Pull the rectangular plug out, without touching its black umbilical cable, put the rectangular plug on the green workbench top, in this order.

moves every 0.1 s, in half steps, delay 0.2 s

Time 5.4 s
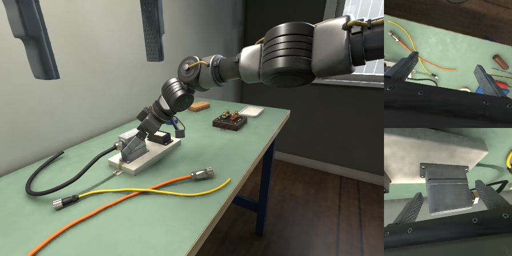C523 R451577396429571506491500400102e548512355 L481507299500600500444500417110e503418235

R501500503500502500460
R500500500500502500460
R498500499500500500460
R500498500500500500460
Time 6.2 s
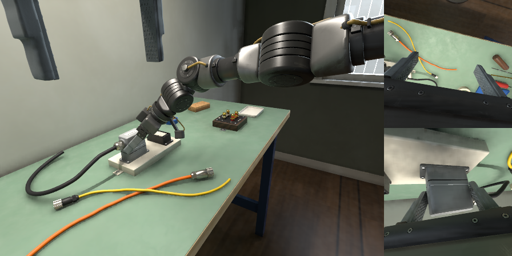C523 R451578396430571507490500400080e547512354 L481507299500600500444500417110e503418235

hold
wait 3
R500494500
R503488499
R504482500e531522523
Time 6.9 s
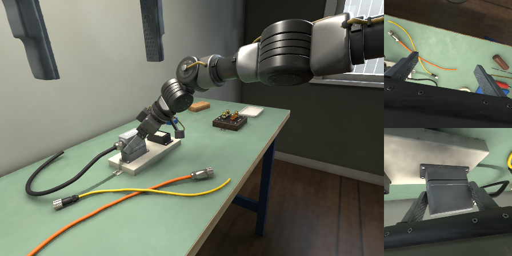C523 R451578396430571507490500400080e546511353 L481507299500600500444500417110e503418235

R505474499e527520521
R505466499e522508518
R505456499
R504446500
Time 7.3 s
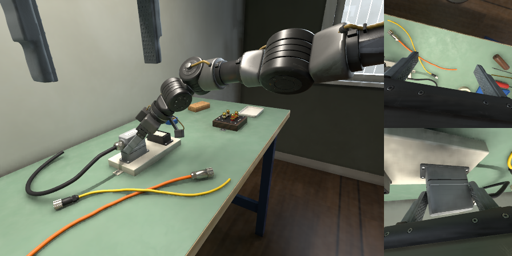C523 R451577396431572507490500400081e550515356 L480508300500600500444500417110e503419235

R500446500
R496446500
R497460501501502505490
R498474499502500504490
